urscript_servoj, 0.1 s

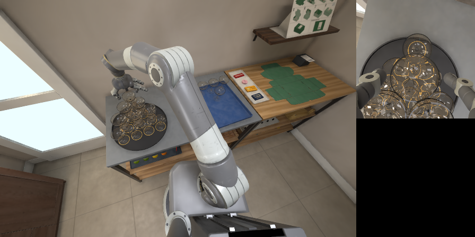R joints -30 44 16 73 -34 60 95, 632 454 237, 21 11 -97, 47 -88 0, 97, tips 0 -61 176, 30 118 162, 0 59 178, -30 119 162. Torso joints 862. Camera 11 153 858, 55 -3 -84, -5 -100 0
servoj([-0.5189, 0.7684, 0.2796, 1.2739, -0.5939, 1.0489, 1.6652])
rq_move(93)
set_thumb([0.000, -0.061, 0.176])
set_index([0.030, 0.118, 0.162])
set_middle([0.000, 0.059, 0.178])
set_ring([-0.030, 0.119, 0.162])
set_torso([0.862])

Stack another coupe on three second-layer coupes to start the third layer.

servoj([-0.4955, 0.7297, 0.2832, 1.2763, -0.5860, 1.0882, 1.6198])
rq_move(87)
set_thumb([0.000, -0.064, 0.176])
set_index([0.030, 0.124, 0.158])
set_middle([0.000, 0.061, 0.178])
set_ring([-0.030, 0.124, 0.158])
